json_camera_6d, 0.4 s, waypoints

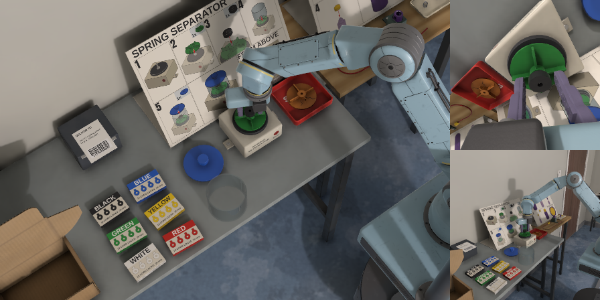R 82 -102 1886, 4 46 89, -99 13 -3, 38. Camera 2521, -4 -45 -89
{"arm": {"position": [0.082, -0.102, 1.886], "rotation": [0.127, 0.878, -0.462, -0.991, 0.129, -0.028], "gripper": 0.038}}

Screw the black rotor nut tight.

{"arm": {"position": [0.075, -0.106, 1.888], "rotation": [0.496, 0.764, -0.413, -0.868, 0.454, -0.203], "gripper": 0.019}}
